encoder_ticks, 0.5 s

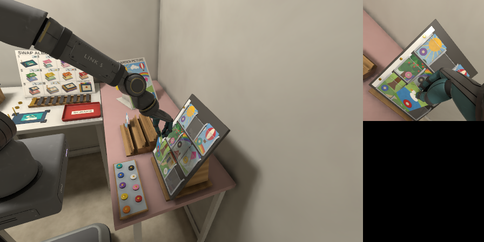R joints 16 10 18 117 -24 23 26, 500 5 221, -7 -3 -100, 99 -10 -7, 0, tips 13 35 104, 18 44 105, 4 43 105. Torso joints 580. Base. Camera 333 -450 611, 39 73 -56, 91 -40 11
2228,2164,2256,3375,1780,2306,2342,0,13,35,104,18,44,105,4,43,105,580,0,0,2048

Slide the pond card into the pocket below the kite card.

2364,2262,2254,3262,1870,2281,2130,0,14,44,100,17,38,103,4,40,103,580,0,0,2048
